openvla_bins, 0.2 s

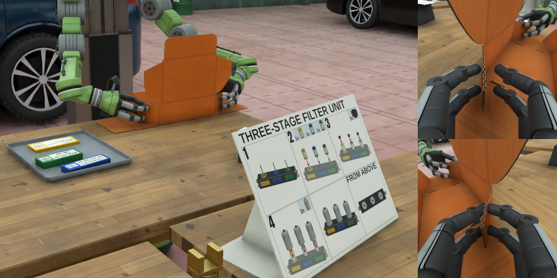R -215 -90 1902, 92 27 28, 15 42 -90, 0, tips 19 -6 147, 18 6 145, -18 5 143, -18 -7 146. L 35 -142 2079, -47 57 -67, -88 -27 38, 19, tips 19 17 146, 18 -17 146, -18 -17 146, -18 18 146. Base. Camera 602, 3 -94 -33

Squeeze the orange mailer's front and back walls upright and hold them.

128 128 128 128 128 128 0 128 128 128 128 128 128 128 128 128 128 128 128 133 121 148 127 137 134 68 128 135 128 128 121 128 128 122 128 128 135 128 128 128 128
